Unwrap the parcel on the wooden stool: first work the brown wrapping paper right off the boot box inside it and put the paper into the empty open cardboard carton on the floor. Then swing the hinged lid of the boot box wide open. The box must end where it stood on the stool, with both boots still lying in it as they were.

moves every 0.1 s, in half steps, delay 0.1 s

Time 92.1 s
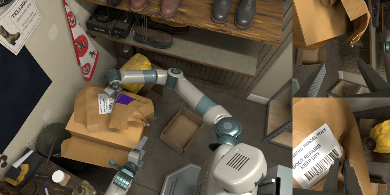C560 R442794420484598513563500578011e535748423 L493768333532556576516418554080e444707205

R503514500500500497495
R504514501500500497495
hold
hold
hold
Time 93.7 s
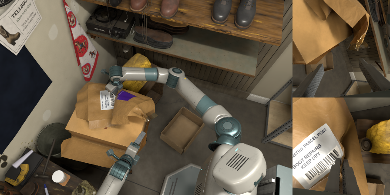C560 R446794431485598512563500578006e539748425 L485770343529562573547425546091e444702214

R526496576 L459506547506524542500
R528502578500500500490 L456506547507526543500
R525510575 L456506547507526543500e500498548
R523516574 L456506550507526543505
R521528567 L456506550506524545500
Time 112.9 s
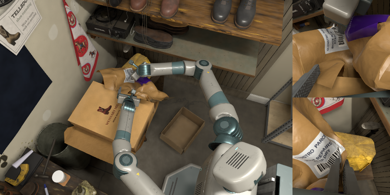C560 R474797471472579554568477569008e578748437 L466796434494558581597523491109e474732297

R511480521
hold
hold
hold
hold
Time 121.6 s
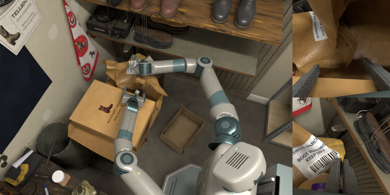C560 R488778483490567573578459548009e579742439 L475796435501556583597519486109e474731298

R532436560514508499500 L489518477
R529444552511506499500 L489516477
R514468526 L495504485
hold
R502488504 L493504486
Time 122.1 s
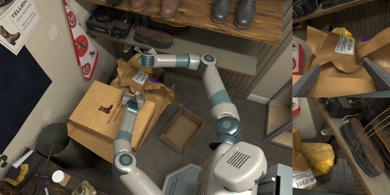C560 R493769492493563577579457543000e582739439 L475798433501556583597519486109e473731296

R498494499
hold
R501498498 L495504493
hold
hold
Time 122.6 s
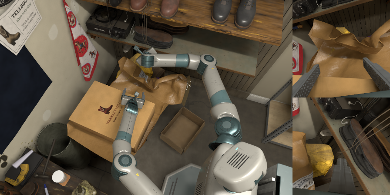C560 R493769492493563578579457543000e582739439 L474798432501556583597519486109e472731296

hold
L504498495500500500500
R500496497
L504498495
hold
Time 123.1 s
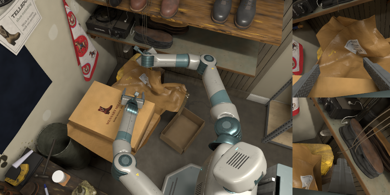C560 R492769492493563578579457543000e582739439 L474798432500556583597519486109e473731296

L502498494
hold
hold
hold
hold
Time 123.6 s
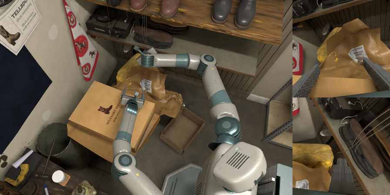C560 R493769492493563578579457542000e582738439 L474798432500557583597519486109e473731296

hold
hold
hold
hold
L505498494
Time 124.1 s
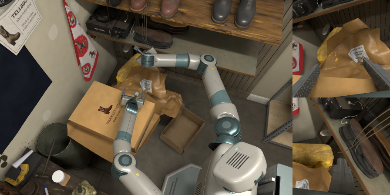C560 R493769492493563578579457542000e582738439 L474798432500557582597519486109e473731296

hold
R500498497500500500510
R500500497499506504506
R498504496498512509508
R495510493494524516500
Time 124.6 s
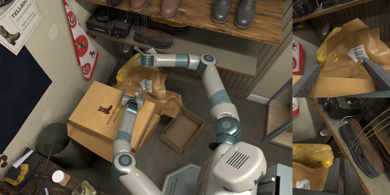C560 R492770492494563577582459540009e581739439 L474798432500557582597519486109e472731296

R491516492493532520507
R489518491490538523500
R486520488490540526506e451510492
R486520488489542528500e453498493
R486520488489542528507e456494493
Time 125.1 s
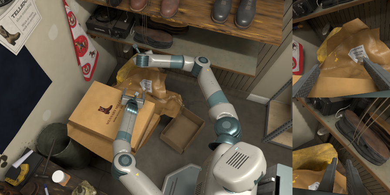C560 R490774491502568573595475520022e573741438 L474798432500557582597519486109e472731296

R487518491489542528500e456492493
R486520488489540528507e458494493
R486520488489540528500e461496493
R486520488489540528506e461494493
R485520490489542528500e463496491
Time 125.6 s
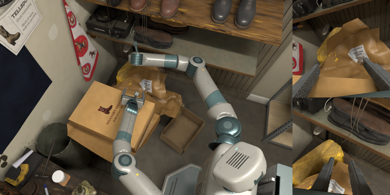C560 R487779489509575566600495492042e565739437 L474798432500557582597519486109e473731296

R485520490490542526507
R485520487490542526500
R485520487489540528507
R485520487489540528500
R484520488489540528505
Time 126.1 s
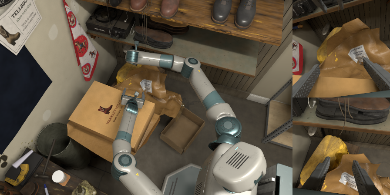C560 R483784487512582556592512463056e559740435 L474798432500557582597519486109e473731296

R482522490489542528500
R481524488489542528505
R480526490489542528500
R480528493490540526504
R478530494490540526500 L502498494
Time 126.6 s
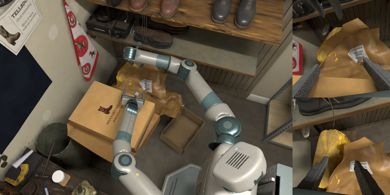C560 R479789485511588546573524436070e553743432 L474798432500557582597519486109e473731296

R477530496490540526504
R476532495489540528500
R477534496490538526500
R476546500493530520500
R476560503497520513500
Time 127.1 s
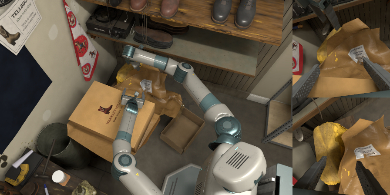C560 R474797485506593537548530417074e549746430 L474798432500557582597519486109e473731296

R476574506499510507500
R479582508
R481586510
R485582508502500501497
R492574506
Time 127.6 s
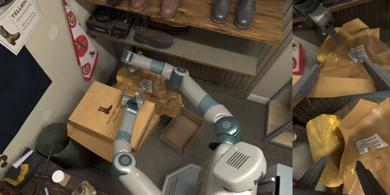C560 R469816488505593536543530415071e543752426 L474798432500557582597519486109e473731296

R500566506
R505560504
R507556504500500500495
R509556502
R509554502
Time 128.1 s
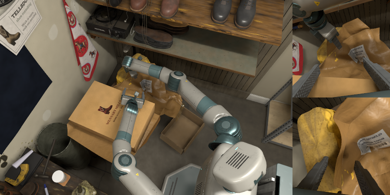C560 R470828489505593536543530415066e541757423 L474798432500557582597519486109e473731296

R507544501
R506530500
R504516498
hold
R503502497
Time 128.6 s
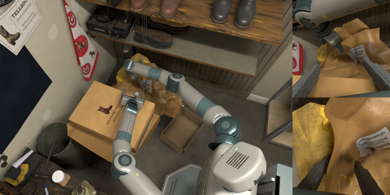C560 R470834489505593536543531415066e540759422 L474798432500557582597519486109e473731296

R503502497500500500460
R503500497500500500460
R503500497500500500460
R502502494498500499473
hold
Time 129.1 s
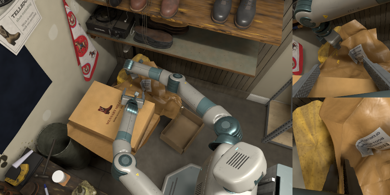C560 R471834490505593537543531415002e540759422 L474798432500557582597519486109e473731296

R502504494
hold
hold
hold
hold
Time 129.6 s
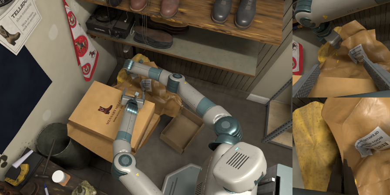C560 R471834490505593537543531415002e540759422 L474798432501557582597519486109e473731296

hold
hold
hold
hold
hold
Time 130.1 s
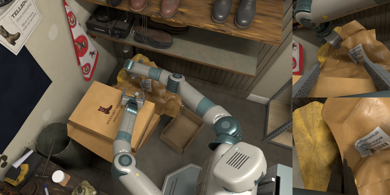C560 R470834490505593537543531415002e540759422 L474798432501557583597519486109e473731296

R500490494500494500500
R497476497503488500500
R493452502507478498500e519496512
R489426509513470498500
R485410511515466498500
R482404511517462499500
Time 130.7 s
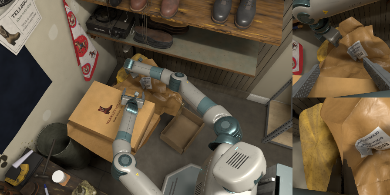C560 R469826491501591541554534423002e546757425 L474798432500557582597519486109e473731296

R481408507518460497500
R480414504518460497500
R477420499518458497500
R474424493518456497500
R475424492518456497500
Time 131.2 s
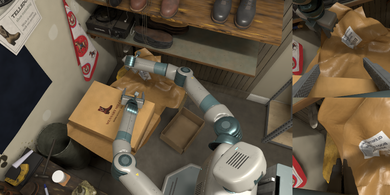C560 R464808492488584553575542449002e553752430 L474798432500557582597519486109e473731296

R474424490518456497500
R474426490518456497500
R475426489518456497500
R475428489520456499500
R477430487520456499500
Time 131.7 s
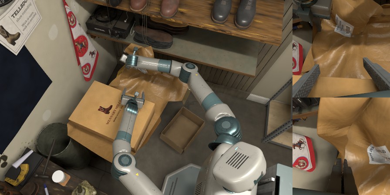C560 R458794490473577558587545481002e560748434 L474798432501557582597519486109e473731296

R478436486518454497500
R480440483518454497500
R480444483518454497500
R480444480518454497500
R480442480518454497500
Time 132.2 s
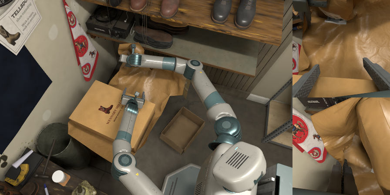C560 R453784487458570557589544511002e566744436 L475798432501556583597520486109e473731296

R480442480520454499500
R484442488517458499500
R487446494514464499500
R495448506
R501448517
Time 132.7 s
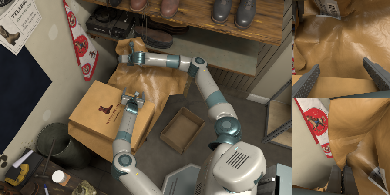C560 R449776484445566552583538539003e570741438 L474797432501556583597520486109e473730296

R506448524
R509446526
R507446528502496504500
R506446529
R507450528
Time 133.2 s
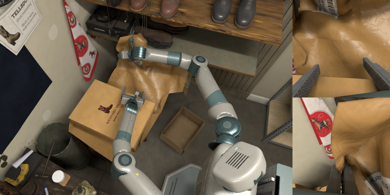C560 R449769487444566550582538542003e570738438 L474796433501556583597521485109e473730296

R506454524
R507460519
R504464517
hold
hold
